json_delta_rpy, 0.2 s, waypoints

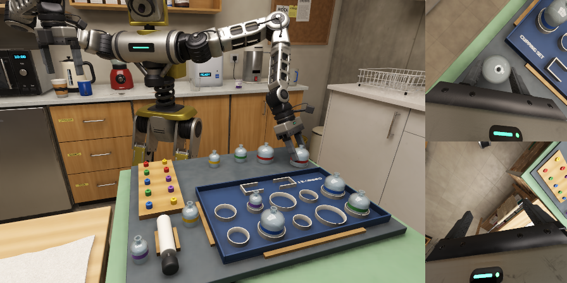R 393 -90 1130, 0 0 -100, 0 100 0, 110. L 174 634 859, 21 46 -86, 91 -41 0, 57. Base. Camera 956 593 1207, -87 -30 -38, -33 94 0

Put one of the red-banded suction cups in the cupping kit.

{"right": {"position": {"x": -0.3, "y": -0.1, "z": 0.2}}, "left": {"position": {"x": 15.4, "y": 4.4, "z": 21.0}, "grip": 0.43}, "base": {"forward": -0.2, "left": -0.2, "turn_left": 0.0}}
